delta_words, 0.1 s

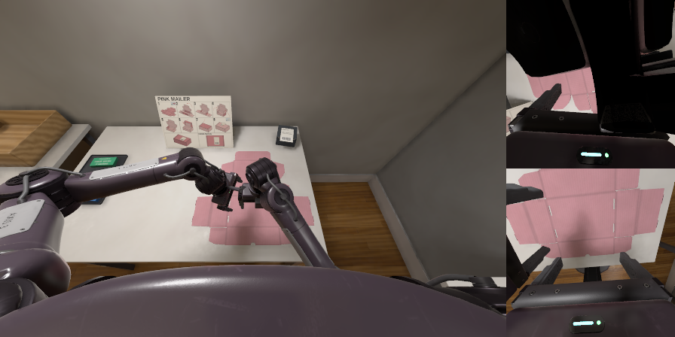R 22 575 247, 0 100 0, 100 0 0, 110. L -74 615 308, 25 94 25, -30 32 -90, 110. Base. Head 0 54. Camera 792, 0 81 58, 100 0 0

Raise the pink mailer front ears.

R right 0 L left 14 down 4 near 30 tipnear 6 ccw 4 tipleft 2 B500500500
